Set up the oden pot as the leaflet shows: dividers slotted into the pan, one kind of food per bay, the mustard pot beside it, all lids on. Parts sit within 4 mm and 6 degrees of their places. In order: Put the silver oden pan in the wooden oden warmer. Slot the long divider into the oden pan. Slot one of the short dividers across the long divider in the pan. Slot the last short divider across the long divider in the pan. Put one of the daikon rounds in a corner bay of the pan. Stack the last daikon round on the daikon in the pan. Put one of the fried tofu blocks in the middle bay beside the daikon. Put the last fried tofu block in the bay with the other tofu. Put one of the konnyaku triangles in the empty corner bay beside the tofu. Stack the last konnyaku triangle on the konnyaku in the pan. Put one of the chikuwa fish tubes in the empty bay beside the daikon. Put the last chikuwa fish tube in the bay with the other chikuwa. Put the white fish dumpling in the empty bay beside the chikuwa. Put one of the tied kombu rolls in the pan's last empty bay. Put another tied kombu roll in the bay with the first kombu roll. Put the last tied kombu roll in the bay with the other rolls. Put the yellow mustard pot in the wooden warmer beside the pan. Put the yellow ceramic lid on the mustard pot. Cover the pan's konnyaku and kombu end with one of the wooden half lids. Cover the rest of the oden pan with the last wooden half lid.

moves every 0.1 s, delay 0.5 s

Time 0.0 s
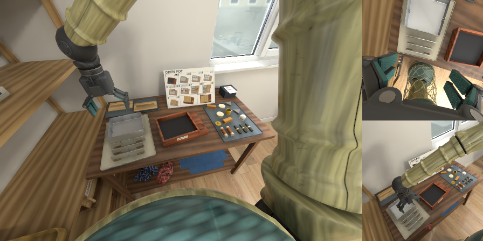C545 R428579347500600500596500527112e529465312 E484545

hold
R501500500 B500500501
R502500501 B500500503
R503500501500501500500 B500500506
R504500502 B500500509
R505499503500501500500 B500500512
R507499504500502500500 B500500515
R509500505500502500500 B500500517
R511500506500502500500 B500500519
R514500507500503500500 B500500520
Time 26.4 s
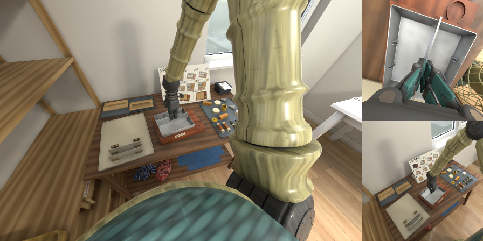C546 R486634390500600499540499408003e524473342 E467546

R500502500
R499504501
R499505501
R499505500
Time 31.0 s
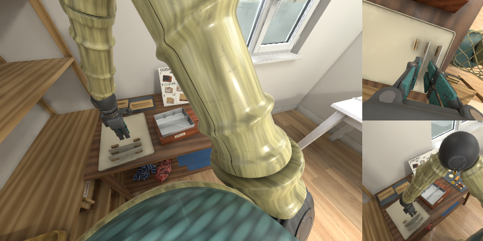C546 R421630352500600500537500407018e478474313 E467546

hold
hold
hold
R501500500
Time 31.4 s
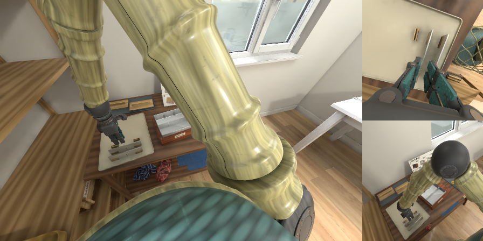C546 R414635347500600500536500407018e472478312 E467546

hold
hold
R503507502
R506515503
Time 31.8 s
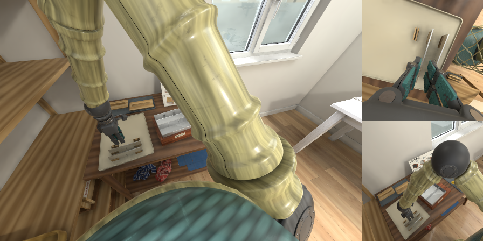C546 R414635347500600500536500407018e472478313 E467546

R507523503499500500500
R507526503
R505524502
R503518500
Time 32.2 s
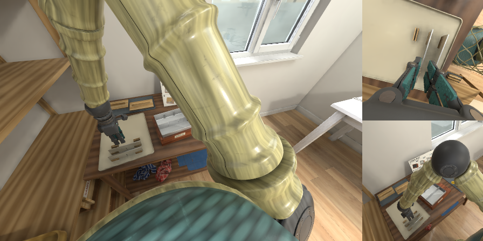C546 R414636348500600500536501407018e472478313 E467546

R501513500
R500510500
R500506500
hold
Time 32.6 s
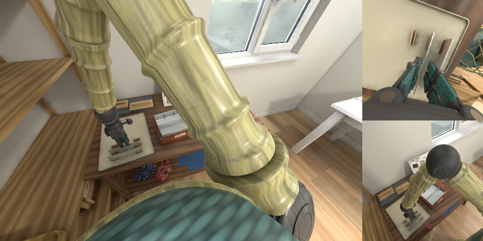C546 R418646349500600499536499407018e469483318 E467546

hold
hold
hold
R500500500500500500482
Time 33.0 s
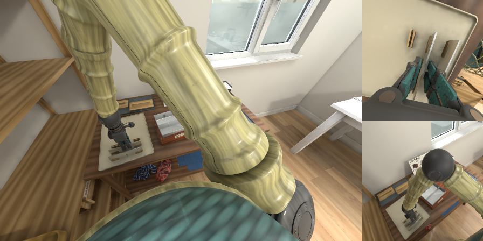C546 R418652349500600499536499407018e466487320 E467546

hold
hold
hold
hold
hold
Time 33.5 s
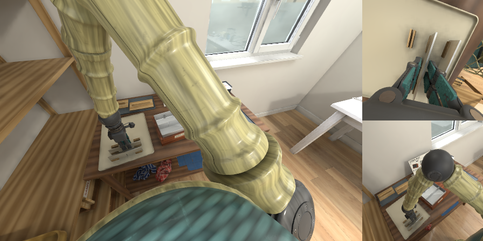C546 R418652349500600499536500407018e465487320 E467546

R500496500
R500489500
R500482500
R500476500e515485494
R502470501500496500500e521481495
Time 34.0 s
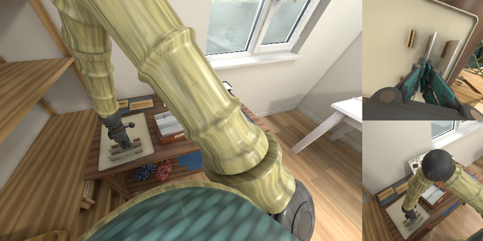C546 R418652349500600499536500407003e465487320 E467546

R505463503500490500500e529478497
R510463505500486500500
R514469508500484500500
R516475511499483500500
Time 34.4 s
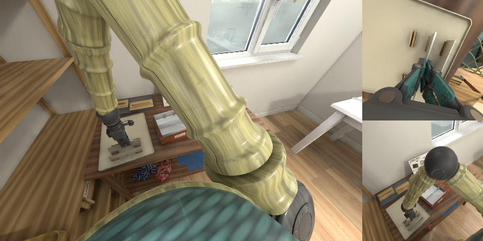C546 R418646349500600500536500407003e468484319 E467546

R519479513499482499500
R523484514500482499500
R525487515500483500500
R525490516500483500500e535496519
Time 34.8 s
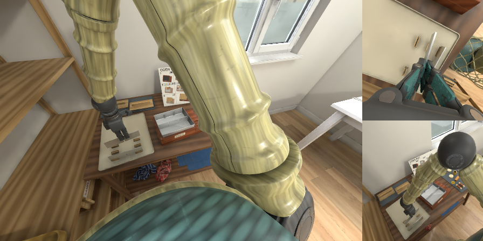C546 R421632351499600500548501413003e480475317 E467546

R526493517500482500500e534499520
R527496517500482500500e533500518
R527497516500483500500e532502518
R527498516501483499500e531503518
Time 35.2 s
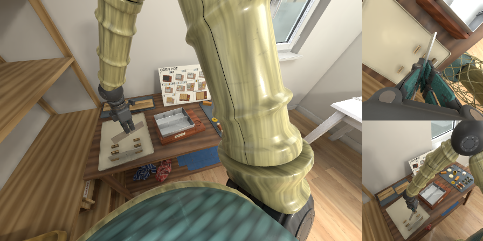C546 R431622357499600500573500431003e495470322 E467546

R527500517501483499500e531504518
R527501517500483500500e532506517
R527501517500482500500e533507516
R527500517500482500500
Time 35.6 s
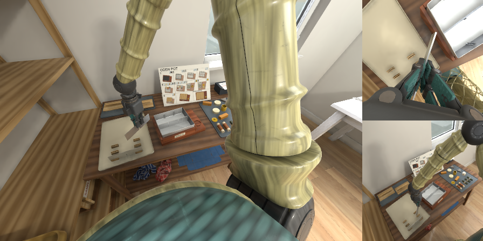C546 R443619364499600499589501454003e511469330 E467546

R526500517500483500500
R526501517500483499500
R527501517500483499500e534510513
R527505517501484500500e533512514
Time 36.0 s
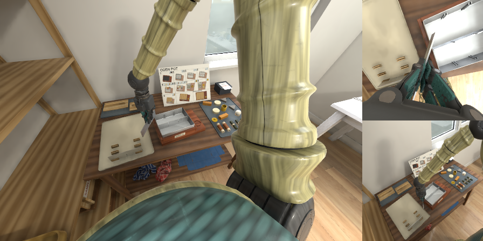C546 R455619372499600500598501479003e526471338 E467546

R527513517501487500500e526513514
R521518513500491499500
R510517506
R502512501
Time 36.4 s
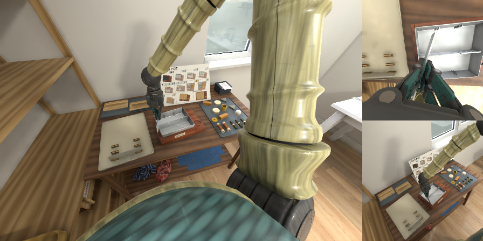C546 R467620380500600499600500506003e541474345 E467546

R499504499501500500500
R500500499
hold
hold
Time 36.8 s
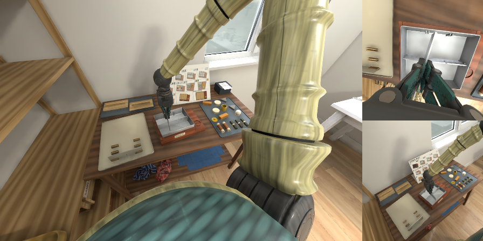C546 R477626386500600499597500524003e553480351 E467546

R499501500
R500503501
R501504501500500501500
R501504501500498501500
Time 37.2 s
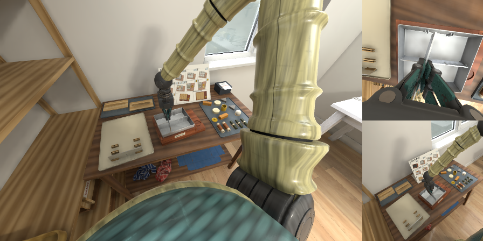C546 R478628387500600500597500524003e551481352 E467546

R500504500500494500500
R499505499500491500500
R499506499500489500500
R500507500501490500500
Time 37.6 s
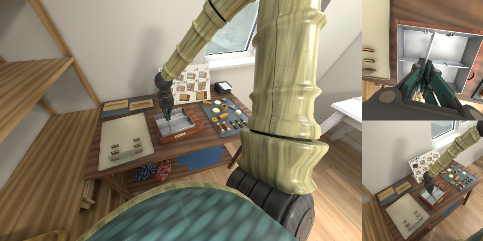C546 R478629387500600500597500524003e551481353 E467546

R500507500502494501500
R499506500
R500506500e497502502
R501505500
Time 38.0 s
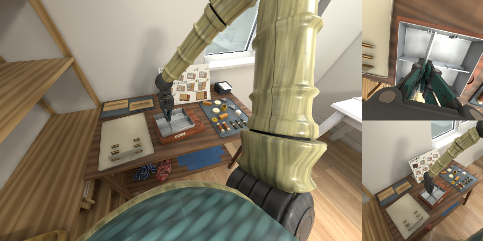C546 R478631387500600499594501533003e552484355 E467546

R502503500
hold
R502501500
hold
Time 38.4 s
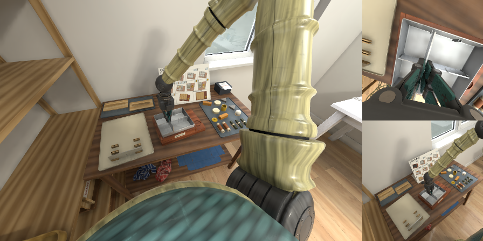C546 R478633387499600499592501540003e553485357 E467546

R502501501
hold
R500502500
R499504499
